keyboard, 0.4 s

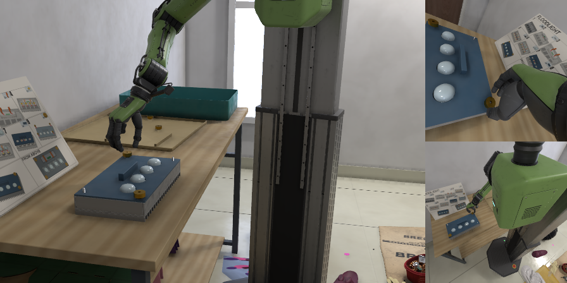R -239 375 1216, 0 100 0, -75 0 -66, 35, tips 15 21 125, 24 70 125, 6 70 125, -10 40 66. Base. Camera 461, 0 28 96, 100 -2 0

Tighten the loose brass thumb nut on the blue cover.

> d1 f9 q7 j1 x4 thumb 0 4 1 index 0 2 1 middle -1 3 1
